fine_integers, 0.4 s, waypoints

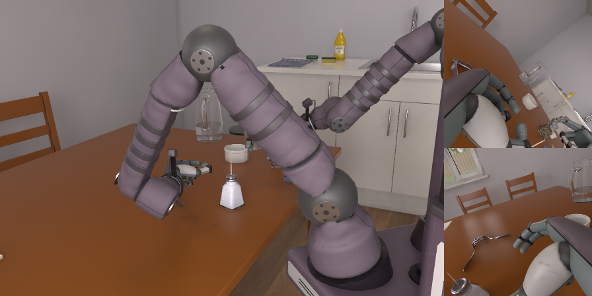R 529 144 129, -18 77 -61, 95 29 9, 80, tips 15 -6 140, 24 90 141, 6 89 141, -9 32 70, -22 32 63. L 448 338 141, 41 -91 -6, -91 -42 6, 5, tips 16 -26 122, 16 -58 123, 7 -35 80, -9 -32 70, -23 -32 63. Camera -632 621 540, 91 -28 -30, -30 -95 -3
52918,14382,12888,-13480,-19151,-7701,7994,1510,-557,13978,2372,8953,14077,604,8921,14098,-902,3218,7011,-2200,3165,6290,44818,33842,14144,15827,-9539,14394,525,1587,-2609,12175,1626,-5759,12296,677,-3509,7994,-891,-3230,7001,-2252,-3204,6265

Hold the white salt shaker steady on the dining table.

49132,19345,10410,-11863,-20048,-5570,8017,1528,-514,14012,2369,8996,14076,652,8984,14045,-904,3216,6945,-2257,3117,6270,44470,30934,12367,14457,-11227,13530,538,1580,-2598,12184,1602,-5798,12310,668,-3513,8031,-890,-3230,6943,-2251,-3217,6278
